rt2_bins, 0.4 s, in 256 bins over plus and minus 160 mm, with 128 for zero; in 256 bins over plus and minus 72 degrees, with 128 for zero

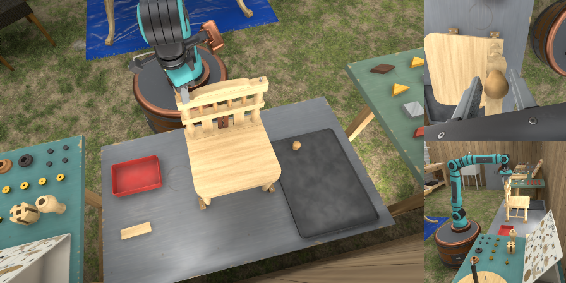R 265 -594 430, 0 0 -100, -65 76 0, 40. Base. Camera 460 -1000 970, -13 45 -88, 98 18 -6

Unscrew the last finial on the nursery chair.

0 127 128 128 129 128 43 162 128 128 128
